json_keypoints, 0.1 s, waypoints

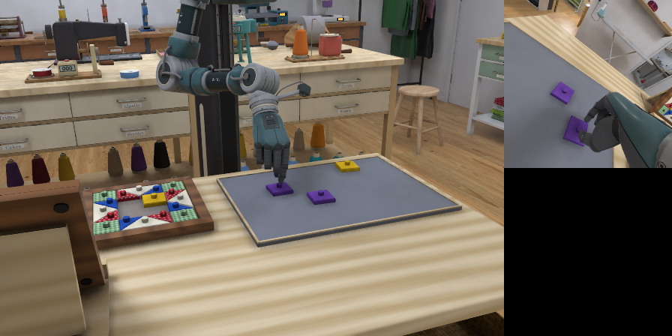R 417 -324 50, 2 0 -100, 79 -61 1, 8, tips 15 30 125, 15 63 125, 7 43 74, -10 40 66, -21 39 59. Base. Camera 1031 -1111 458, -62 70 -36, 76 66 -2
{"arm": {"points": [414.5, -325.0, 170.4, 405.7, -315.7, 50.3, 427.8, -333.0, 50.6], "thumb": [15.1, 30.1, 124.6], "index": [15.5, 63.2, 125.2], "middle": [6.5, 43.3, 73.9], "ring": [-9.5, 39.9, 65.6], "little": [-21.0, 39.1, 59.3]}, "base": [0.0, 0.0, 0.000]}

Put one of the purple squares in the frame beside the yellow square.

{"arm": {"points": [414.0, -325.2, 169.9, 405.1, -315.7, 49.7, 427.7, -333.3, 50.1], "thumb": [15.1, 29.8, 123.8], "index": [15.2, 63.8, 125.1], "middle": [6.4, 43.6, 73.7], "ring": [-9.6, 40.8, 65.2], "little": [-21.6, 39.1, 58.9]}, "base": [-0.1, 0.1, 0.000]}
